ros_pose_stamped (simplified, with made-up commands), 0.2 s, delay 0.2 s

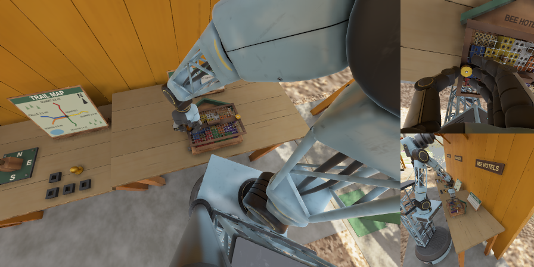R 277 388 143, 4 -4 -100, 67 -74 5, 25, tips 0 -27 176, 30 17 178, 0 21 178, -30 16 178. Base. Camera -3 224 759, 39 14 -91, 34 -94 0
pose: {position: {x: 0.2766, y: 0.3878, z: 0.1431}, orientation: {x: 0.932, y: 0.360, z: 0.011, w: 0.025}}
gripper: {position: 0.0248}
thumb: {thumb_x: 0.0000, thumb_y: -0.0271, thumb_z: 0.1756}
index: {index_x: 0.0303, index_y: 0.0168, index_z: 0.1780}
middle: {middle_x: 0.0000, middle_y: 0.0210, middle_z: 0.1783}
ring: {ring_x: -0.0303, ring_y: 0.0156, ring_z: 0.1782}
base: {forward: 0.0000, left: 0.0000, turn_left: 0.000}

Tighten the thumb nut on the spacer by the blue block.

pose: {position: {x: 0.2765, y: 0.3878, z: 0.1431}, orientation: {x: 0.933, y: 0.360, z: 0.011, w: 0.025}}
gripper: {position: 0.0241}
thumb: {thumb_x: 0.0000, thumb_y: -0.0273, thumb_z: 0.1758}
index: {index_x: 0.0303, index_y: 0.0089, index_z: 0.1781}
middle: {middle_x: 0.0000, middle_y: 0.0203, middle_z: 0.1782}
ring: {ring_x: -0.0303, ring_y: 0.0077, ring_z: 0.1783}
base: {forward: 0.0001, left: 0.0000, turn_left: 0.000}
